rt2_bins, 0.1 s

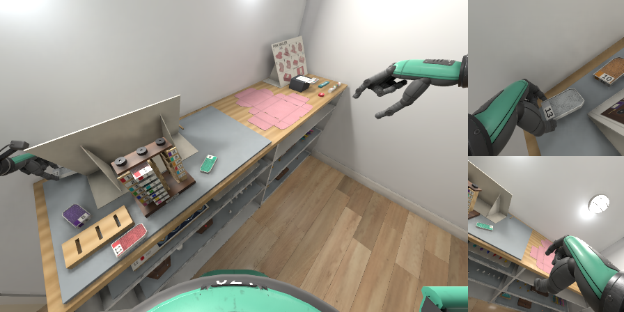R 471 -349 339, 27 23 -94, 72 59 35, 38, tips 15 10 124, 15 83 125, 7 44 74, -10 41 66, -22 39 60. L 460 689 59, 12 -18 -98, -82 -57 0, 27, tips 15 -17 124, 14 -74 125, 6 -44 65, -9 -40 58, -21 -40 52. Base. Head 0 45. Camera 99 0 544, 68 0 -74, 0 -100 0

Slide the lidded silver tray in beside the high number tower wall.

0 128 128 128 128 128 128 153 128 128 128 128 128 128 128 128 128 128 128 128 128 128 128 127 127 132 128 128 128 222 128 128 128 128 128 128 128 127 127 127 127 127 128 128 128 128 128 128 128 128
